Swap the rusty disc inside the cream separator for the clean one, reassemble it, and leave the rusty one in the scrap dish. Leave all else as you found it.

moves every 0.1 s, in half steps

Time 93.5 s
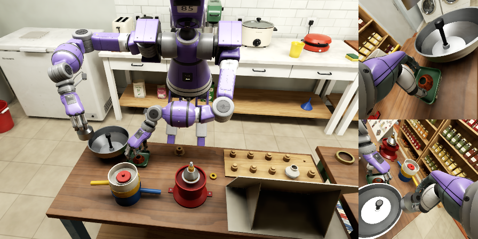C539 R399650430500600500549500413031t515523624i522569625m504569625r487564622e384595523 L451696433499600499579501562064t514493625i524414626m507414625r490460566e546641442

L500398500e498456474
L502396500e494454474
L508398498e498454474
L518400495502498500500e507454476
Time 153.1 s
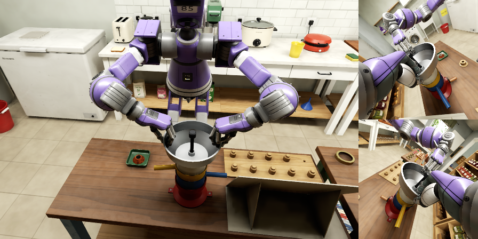C539 R487634389517599498598483490000t516539624i522553625m505554625r488557622e425614451 L534634384483598502598517490000t515460624i524446625m507447625r490457556e594616439

hold
hold
R500500500t501511496i499496498m500496498r500499500 Lt501490497i499504499m499505498
Rt500499500i500499500m500499500r500499500 Lt500501500i500501500m500501500
Ri500501500m500501500r500501500 Li500499500m500499500
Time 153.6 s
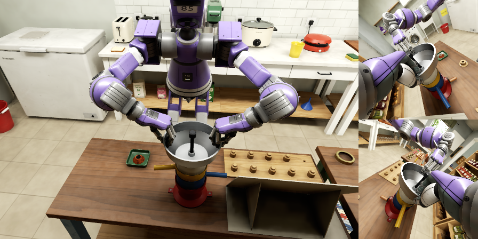C539 R487634389517599498598483490002t515538624i521554625m505555626r488557622e424614451 L534634384483598502598517490001t515462624i524445625m507447625r490457556e594616439

Rt500499500i500502500m500502500r500502500 Lt500501500i500498500m500498500
R500500500t500499500i500502500m500502500r500503500 Lt500501499i500498499m500498499
Rt500498500i500503500m500503500r500503500 Lt500502500i500497500m500497500
Rt500492500i500509501m500508500r500508500 Lt500509500i500491500m500491500r500501504
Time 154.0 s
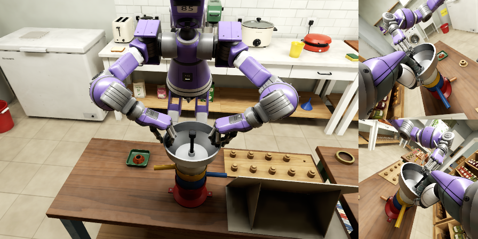C539 R487634389517599498598483490007t515536625i521556625m505558626r488561622e424614451 L534634384483598502598517490006t515464624i524442625m507444625r490457556e594616439

Rt500487500i500514501m500513500r500512500 Lt500514500i500486500m500485500r500503506
Rt500483500i500518500m500517500r500513500 Lt500517500i500483500m500482500r500502508
Rt500483500i500517500m500517500r500514500 Lt500516500i500484500m499483500
Lt500511500r500500504
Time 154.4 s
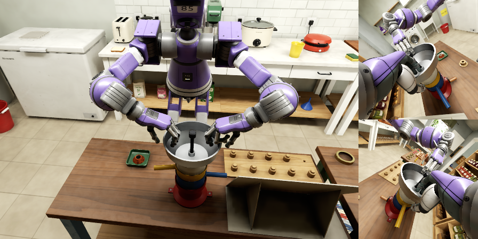C539 R487634389517599498598483490041t515519625i521574625m505575626r488575622e424614451 L534634384483598502598517490041t515481624i524425625m507425625r490460563e594616439

Rm499505500 Li499495500
hold
Lr500500501
hold
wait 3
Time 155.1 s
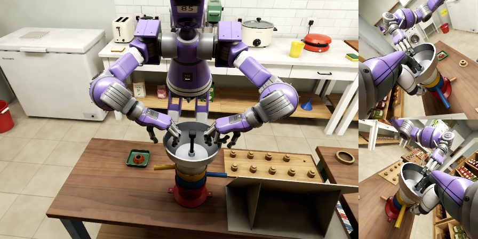C539 R487634389517599498598483490052t515513625i521580626m504580626r487580622e424614451 L534634384483598502598517490052t515487624i523420625m506420625r490460566e594616439

R500486500 L500486500
R500462500e500474494 L500464500
R496440508500504502500 L506440506500498498500
R487426519500508504500 L517424517500492496500
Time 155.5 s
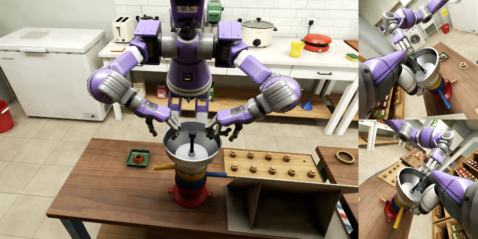C539 R487624390516599498598484488052t515513625i521580626m504580626r487580622e424610450 L535624385484599501598516491052t515487624i523420625m506420625r490460566e594612438

R472432540502516508500 L534430534502484492500
R458450563505526512500 L553452553501474486500e569476540
R449468577505532514500 L566468564501468484500
R449476577505530516500 L566476564501468486500
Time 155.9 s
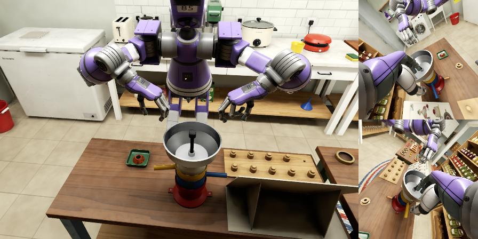C539 R477614404506600498595493468052t515513625i521580626m504580626r487580622e412605458 L547614397494600499599506512052t515487624i523420625m506420625r490460566e607607446

R454482565505526514500 L557482555503472488500
R469486546505520510500 L540486540503480490500
R482492527504512506500 L523492523502490494500
R491496511 L510496507
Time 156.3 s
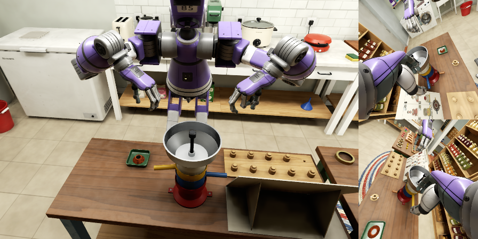C539 R470612413500600500590500456052t515513625i521580626m504580626r487580622e404602465 L555612404500600500597500524052t515487624i523420625m506420625r490460566e616605455

hold
R500500498500500500500
R502500500
hold
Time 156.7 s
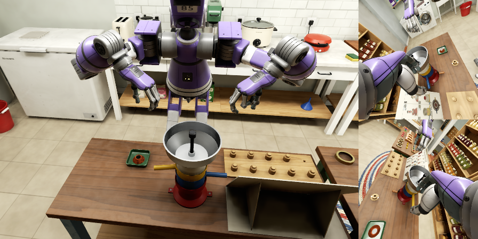C539 R470611413500600500590500456052t515513625i521580626m504580626r487580622e404602466 L555612404500600500597500524052t515487624i523420625m506420625r490460566e616605455

hold
hold
L500500500500498500500
hold
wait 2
